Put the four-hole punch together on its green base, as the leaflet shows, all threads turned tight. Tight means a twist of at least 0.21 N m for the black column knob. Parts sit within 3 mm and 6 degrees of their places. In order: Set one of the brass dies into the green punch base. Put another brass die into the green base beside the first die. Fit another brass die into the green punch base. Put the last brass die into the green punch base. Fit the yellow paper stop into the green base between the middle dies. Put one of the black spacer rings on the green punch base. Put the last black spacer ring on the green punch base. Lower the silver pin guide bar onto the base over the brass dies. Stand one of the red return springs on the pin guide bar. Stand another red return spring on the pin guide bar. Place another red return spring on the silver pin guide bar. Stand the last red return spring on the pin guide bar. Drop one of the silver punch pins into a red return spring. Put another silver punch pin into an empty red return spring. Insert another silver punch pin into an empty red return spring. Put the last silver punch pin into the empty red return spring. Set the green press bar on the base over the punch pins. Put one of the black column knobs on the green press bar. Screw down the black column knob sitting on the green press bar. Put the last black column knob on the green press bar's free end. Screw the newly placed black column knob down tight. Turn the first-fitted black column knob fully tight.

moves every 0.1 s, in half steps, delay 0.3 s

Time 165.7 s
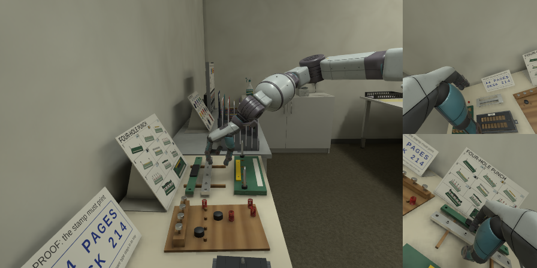C515 R515599500490600501401490504026t521525653i522589655m509554593e635512564 L529474352500600500598500521119t522514652i530370654m506370654e611472271

R477518527502504504500
R486526517
R495518509
hold
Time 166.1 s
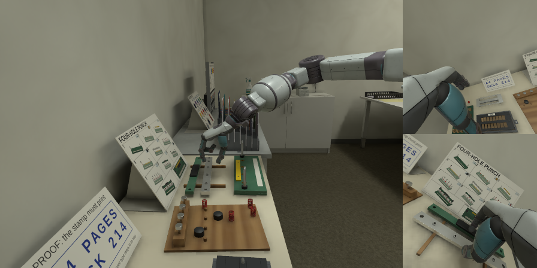C515 R508600508488599501401488507023t522528653i522588655m509554593e634513564 L529474352500600500598500521119t522514652i530370654m506370654e611472271

hold
hold
R497518500500498500500
R494536500500496500500
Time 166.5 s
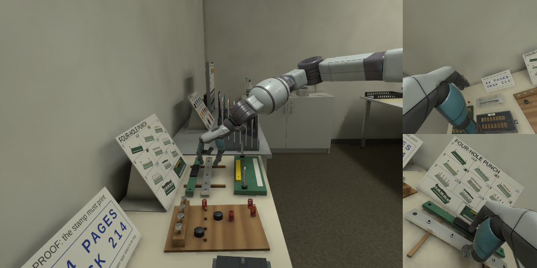C515 R506604511486599502401486507022t522528653i522588655m509554593e633514563 L529474352500600500598500521119t522514652i530370654m506370654e611472271

R496546502e486506492
R496540502499498501500
R499534499
R503526500500500500500
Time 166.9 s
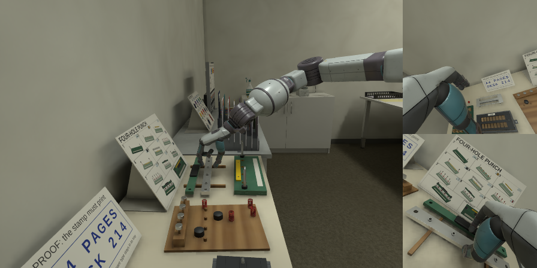C515 R506607511486599501401486506022t522528653i522588655m509554593e632515563 L529474351500600500598500521119t522514652i530370654m506370654e611472271

R500512500
hold
hold
Rt500501500i500499500
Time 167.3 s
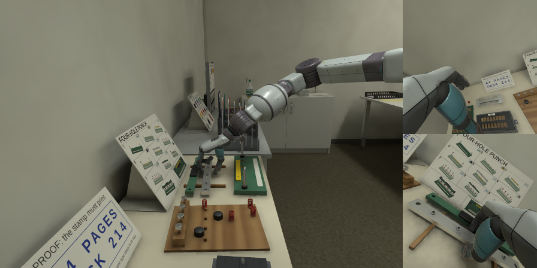C515 R505615511486599501401486505022t522528653i522588655m509554593e630517562 L529474352500600500598500521119t522514652i530370654m506370654e611472271

Rt500505500i501496500
hold
Rt500505500i500501500
Rt500504500
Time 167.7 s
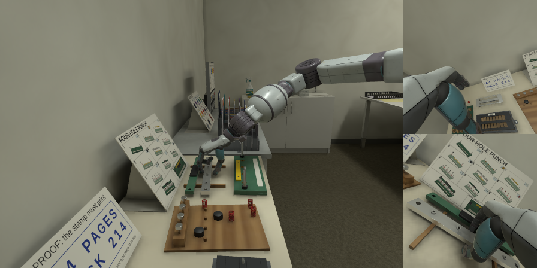C515 R505615511486599501401486505021t522529653i522587655m509554593e630517562 L529474352500600500598500521119t522514652i530370654m506370654e611472271

Rt499504500
Rt499504500
Rt500499500
Rt501505499i501493499m500500499
Rt501512496i501486497m500500496
